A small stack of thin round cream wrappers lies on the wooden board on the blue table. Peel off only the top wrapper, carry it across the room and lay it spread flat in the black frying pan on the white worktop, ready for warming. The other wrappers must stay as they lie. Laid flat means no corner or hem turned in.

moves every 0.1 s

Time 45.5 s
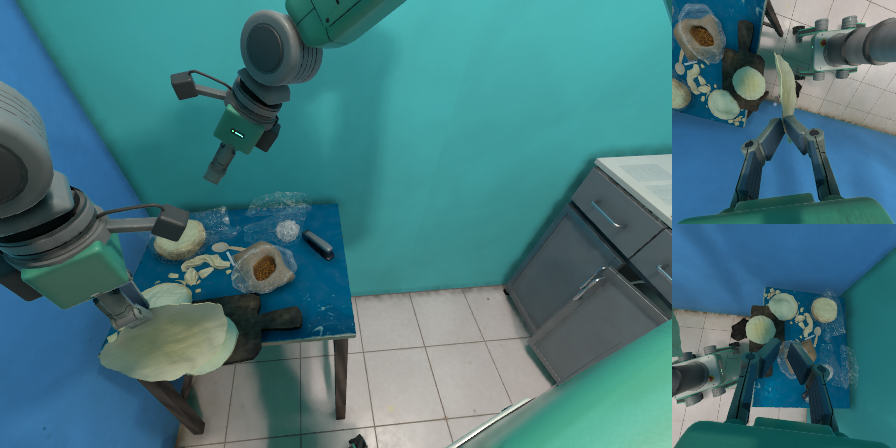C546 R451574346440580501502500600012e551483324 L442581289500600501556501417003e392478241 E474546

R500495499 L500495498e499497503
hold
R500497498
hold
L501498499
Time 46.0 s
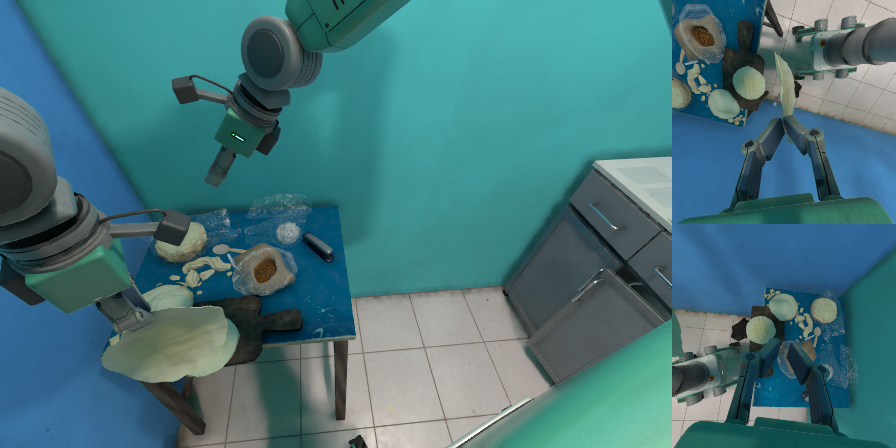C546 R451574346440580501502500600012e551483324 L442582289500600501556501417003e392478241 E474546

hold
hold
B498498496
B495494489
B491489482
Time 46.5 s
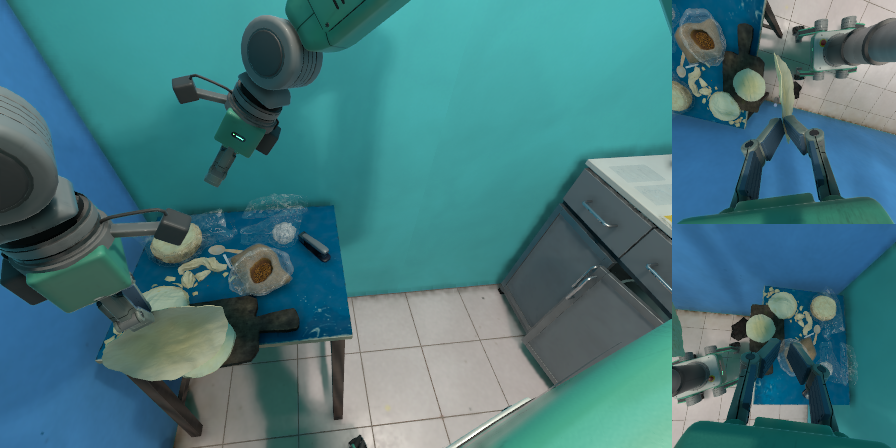C546 R451575346441580501502500600012e551483325 L442582289500600501556500417003e393478241 E474546

B488484475
B484479467
B480476460
B477472454
B474470448
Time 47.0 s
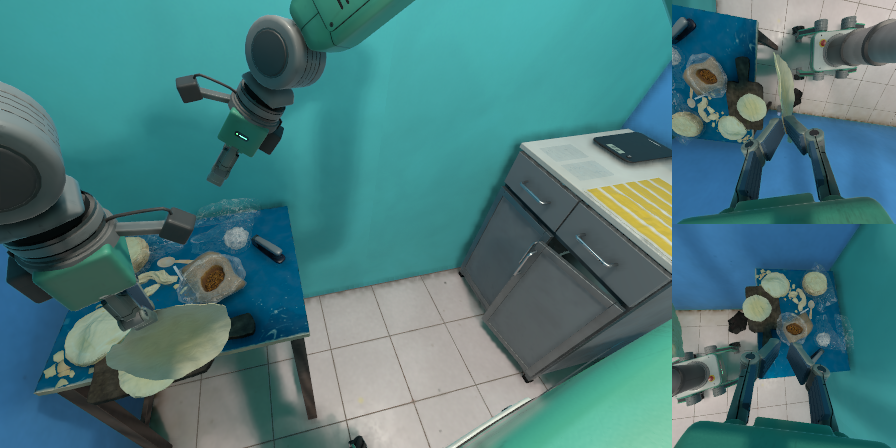C546 R452574346440580501502500600012e549483326 L443582289500600500556501417003e392478240 E474546

B471466441
B468464435
B466461431
B463458427
B461456424
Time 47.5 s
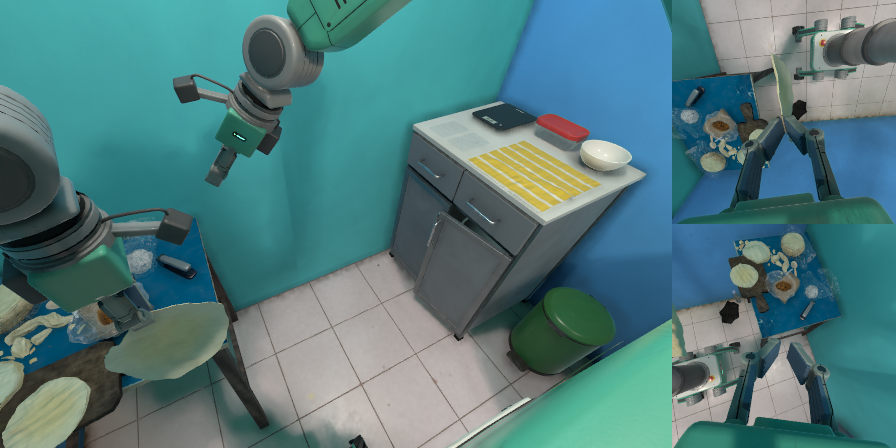C546 R451574345440580501502500600012e546483326 L442582289500600500556500417003e390478239 E474546

B458454419
B457453417
B456451414
B456450413
B455450412
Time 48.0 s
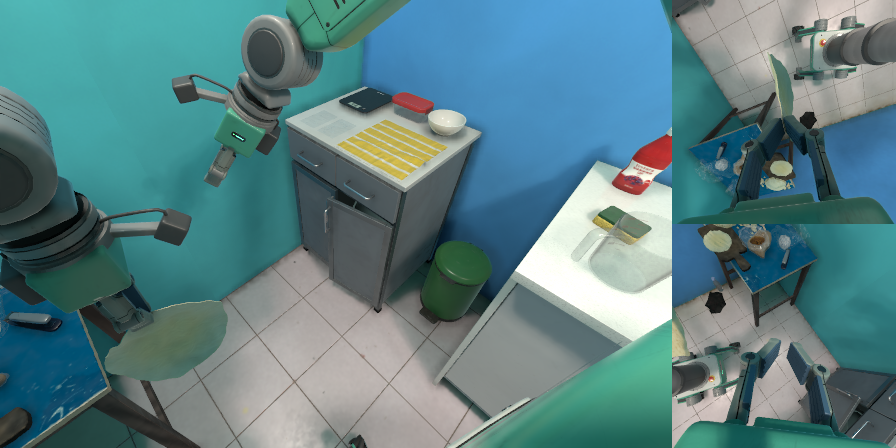C546 R451574345440580501502500600012e544483326 L442582289500600500556500417003e388478238 E474546

B454451412
B454451412
B456452414
B457452415
B458453418
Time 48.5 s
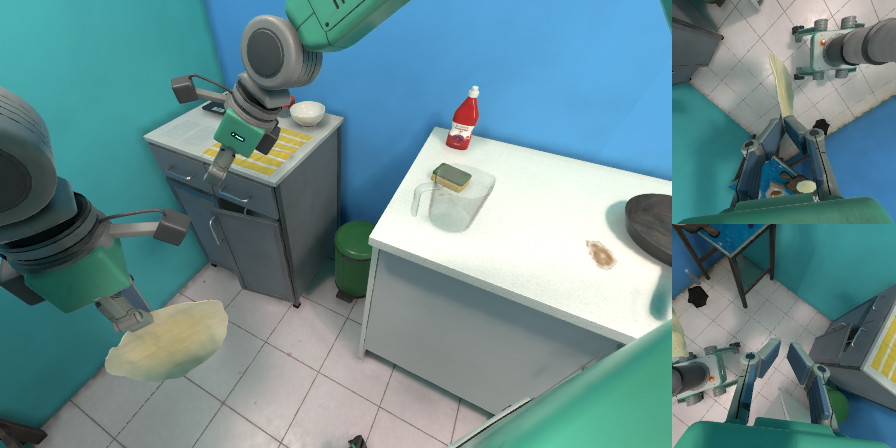C546 R450574345440580501502500600012e543483325 L441582289500600500556500417003e387478237 E474546

B459454420
B462457424
B464459428
B467462433
B469464438
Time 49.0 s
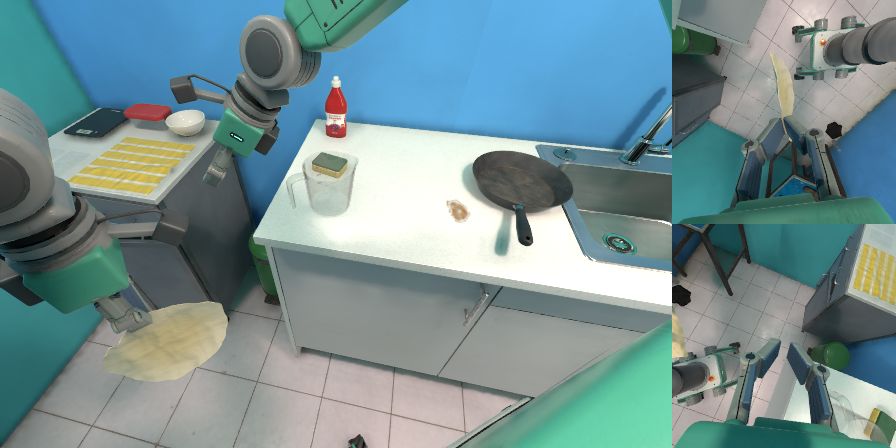C546 R450574345440580501502500600012e544483325 L441582289499600500556501417003e388478238 E474546

B472468444
B475471450
B478475456
B482478463
B486482470
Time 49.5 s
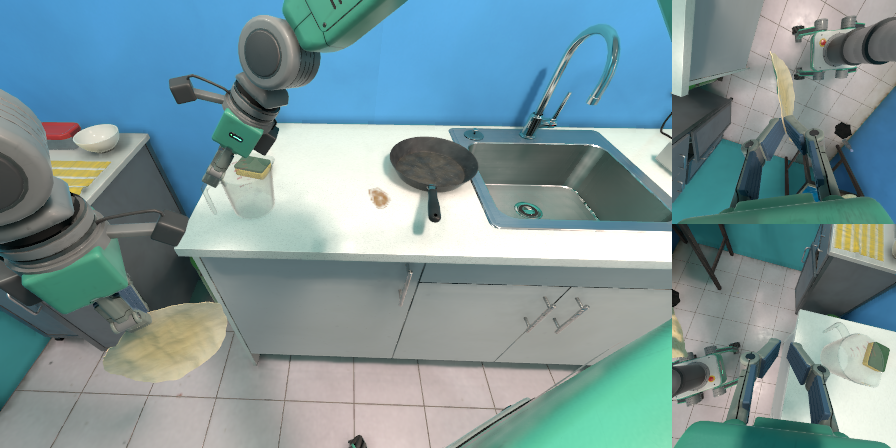C546 R450574345440580501502500600012e546483324 L441582289499600500556501417003e389478239 E474546

B489486477
L498499499 B493491484
B496495492
B500498496
B502496492
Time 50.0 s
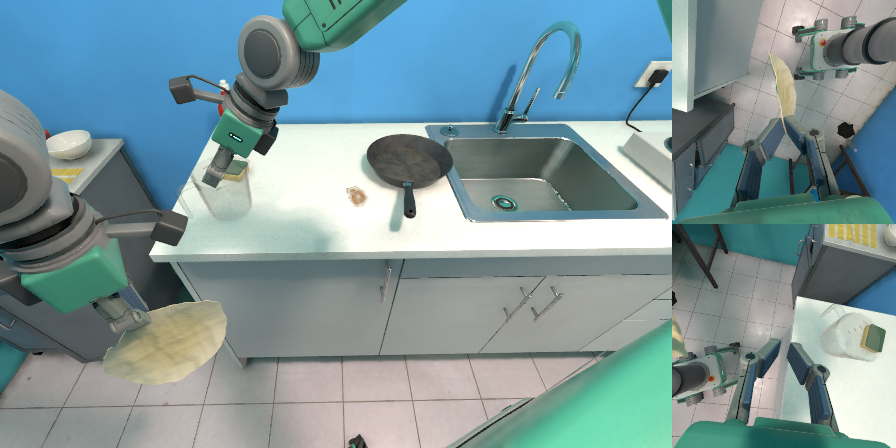C546 R450574345440580501502500600012e549483324 L441582289500600501556501417003e391478240 E474546

B505491484
B507484475
B509479467
B511474459
B513470451
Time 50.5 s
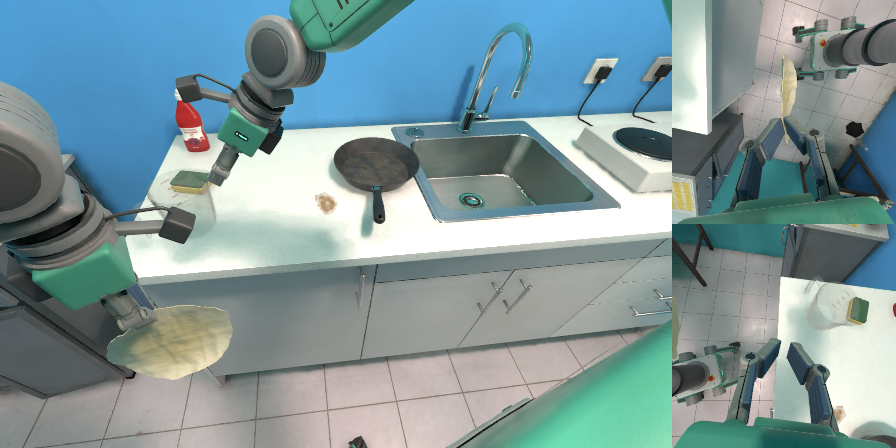C546 R452574346440580501502500600012e551483325 L443582290500600501556500417003e394478240 E474546

B515466444
B516463438
B517460432
B517457427
B518454423
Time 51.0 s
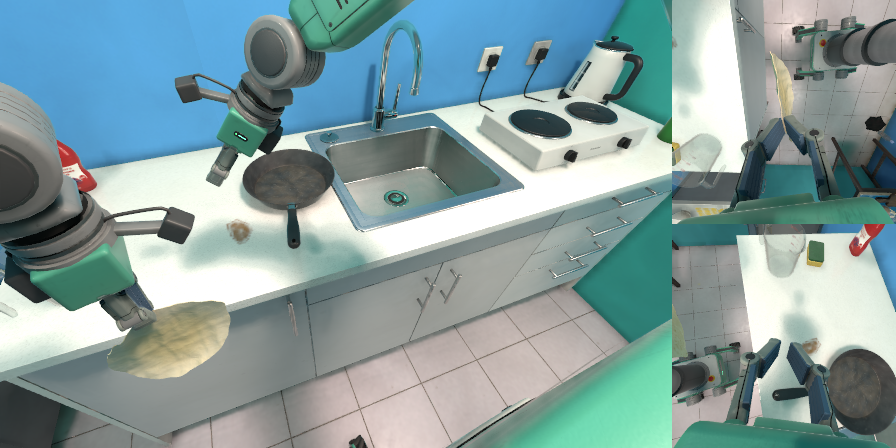C546 R452574346440580501502500600012e549483324 L443582289500600500556500417003e392478237 E474546

B519451420
B520449417
B521448414
B521448413
B521447413
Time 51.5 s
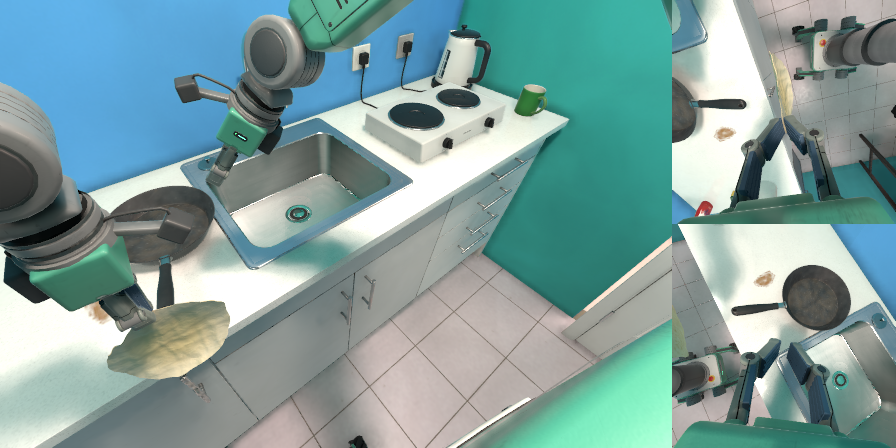C546 R451574346440580501502500600012e548483323 L442582289500600500556500417003e391478236 E474546

B520448415
B520449416
B519451418
B519453422
B518456427
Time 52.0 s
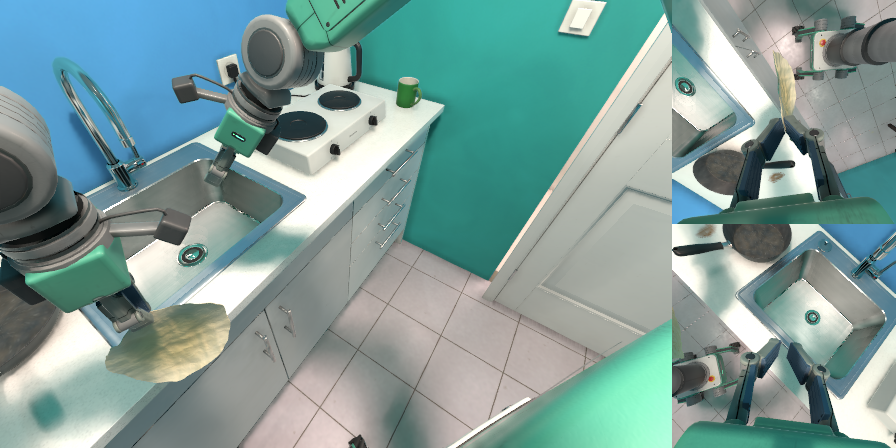C546 R451574345440580501502500600012e547483323 L442582289500600500556500417003e390478235 E474546

B517458431
B515462437
B514466443
B512471450
B511475458
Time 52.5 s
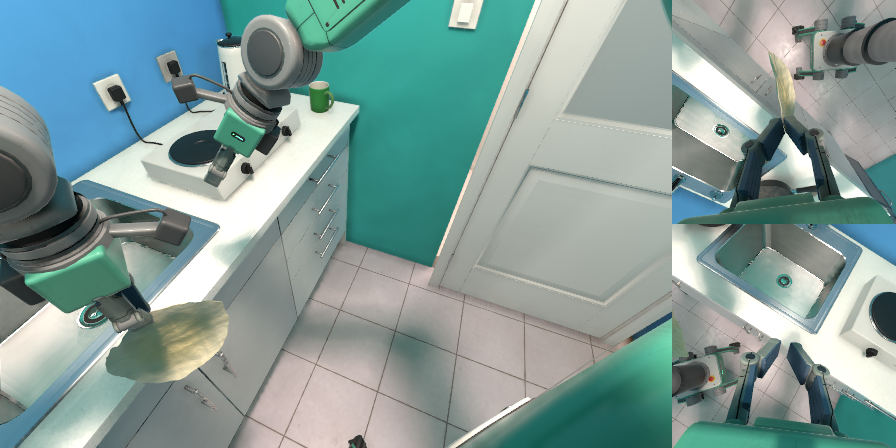C546 R450574345440580501502500600012e547483323 L441582289499600500556500417003e390478237 E474546

B509479465
B507484473
B505490482
B503495491
hold
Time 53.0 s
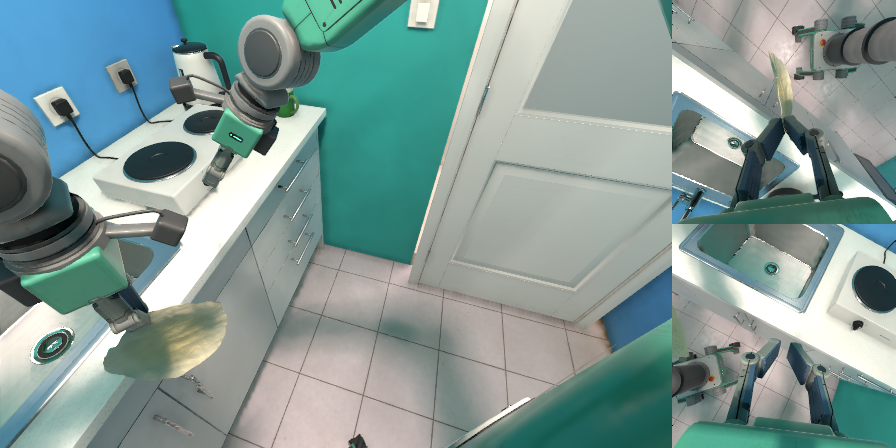C546 R450574345440580501502500600012e549483323 L441582289499600500556501417003e390478239 E474546

hold
hold
hold
hold
R502499500
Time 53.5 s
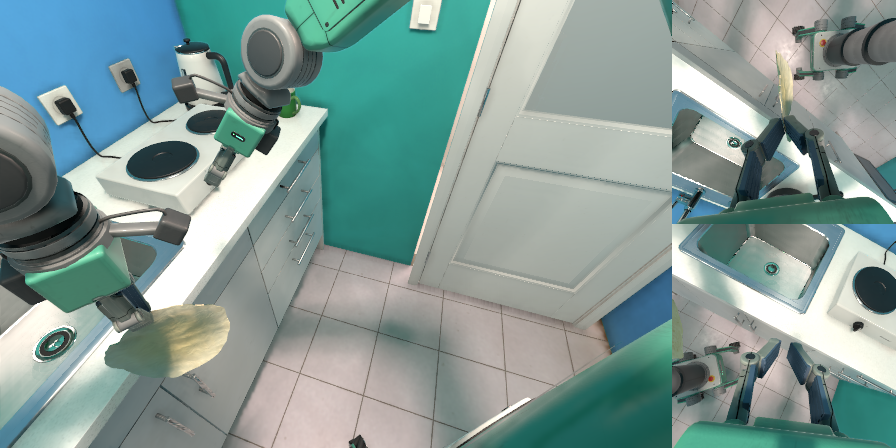C546 R451574346440580501502500600012e551483324 L442582289500600501556501417003e392478241 E474546

E501500
E512499
R500498498 E534496
E564493
E595489
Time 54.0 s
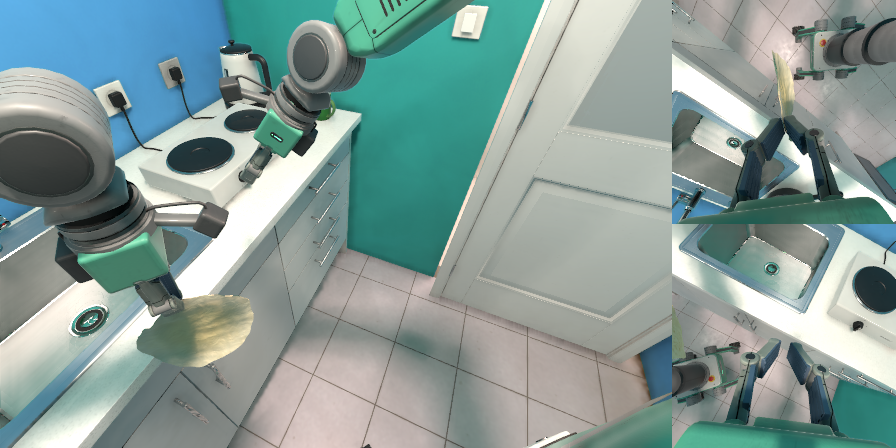C545 R469575351441580510518500598012e565484314 L452582297500600501543501410003e396478257 E483545

E623486
E645483
E660481
E666481
E663481
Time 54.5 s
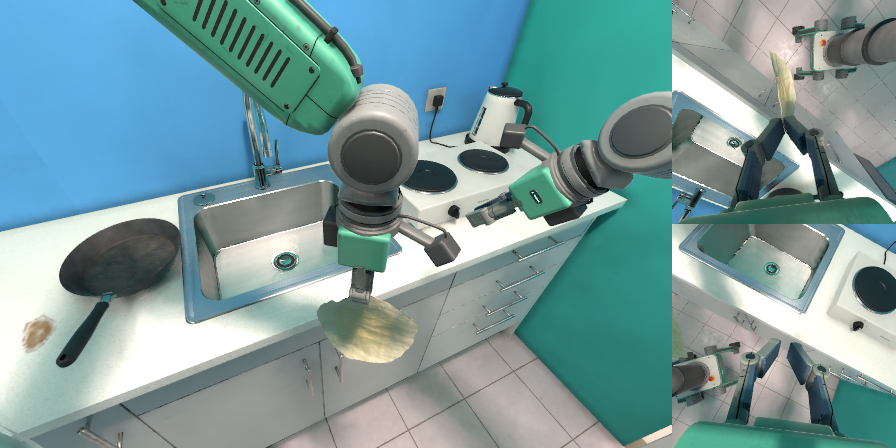C540 R565577335465580549582500558012e607486242 L514584309500600500467501406003e446480320 E527540

E652483
E632485
E606488
E573491
hold
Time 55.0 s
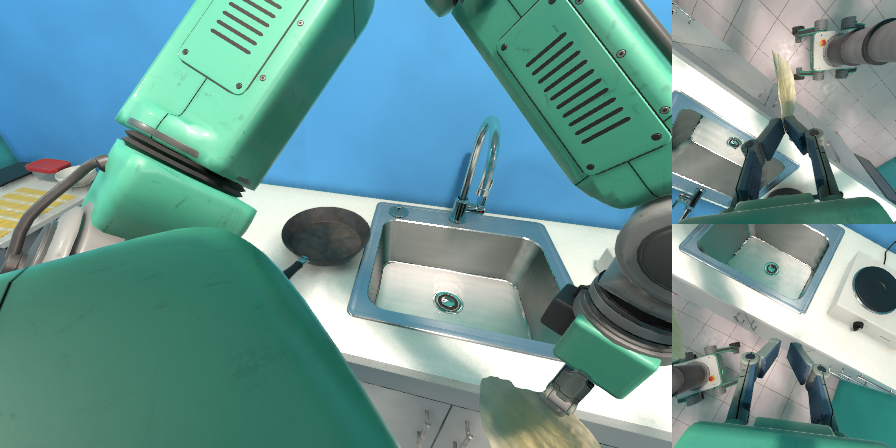C536 R615578277500580560600500501012e596487176 L558586284501600500419501442003e509482332 E562536

hold
hold
hold
hold
hold
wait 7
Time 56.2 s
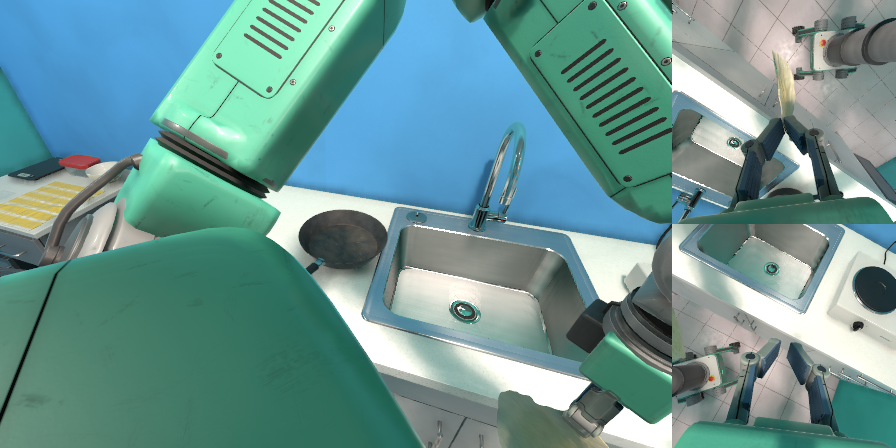C535 R617579272502580560600500497012e594487172 L560586282501600500417501445003e513482332 E564535

L494499509
L489499520
L482498532500500499500
L478498540e469502530
L474498546501500499500e463505534
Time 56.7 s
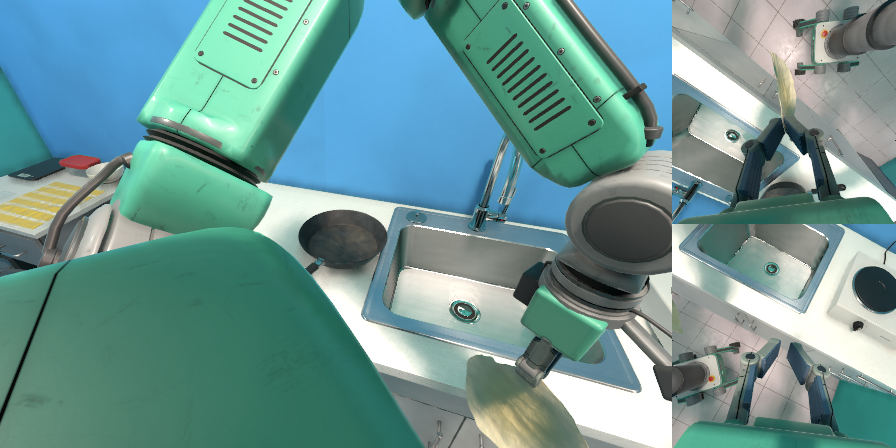C535 R616578273502580560600500497012e594487173 L553586296502600500417501445003e503482341 E564535

L473499549e460508534
L474499550501500499500e457509532
L474499550e455512530
L474499549502500499500e453515528
L474498548e452518525
